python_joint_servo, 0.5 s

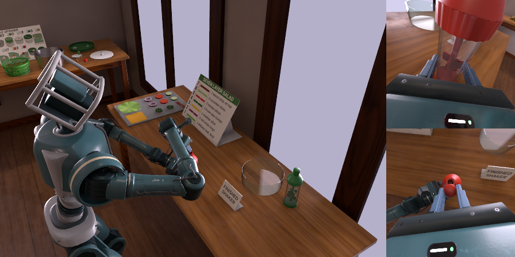R joints 75 25 -73 108 -127 89 58, 502 -25 1035, 49 16 -86, 32 -95 1, 27. L joints 47 31 -82 84 -146 0 19, 532 -19 855, 53 -79 -32, -83 -55 -1, 58. Torso joints 437. Base. Camera -122 -1078 1961, 44 70 -55, 84 -54 -2
right.servo_j([1.305, 0.430, -1.266, 1.890, -2.221, 1.557, 1.011])
right.gripper.move(0.027)
left.servo_j([0.818, 0.538, -1.437, 1.466, -2.544, 0.008, 0.339])
left.gripper.move(0.058)
torso.move(0.437)
base.move(0.000, 0.000, 0.000)

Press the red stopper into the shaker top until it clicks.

right.servo_j([1.288, 0.406, -1.276, 1.801, -2.237, 1.497, 0.967])
right.gripper.move(0.000)
left.servo_j([0.818, 0.538, -1.437, 1.466, -2.545, 0.007, 0.339])
left.gripper.move(0.048)
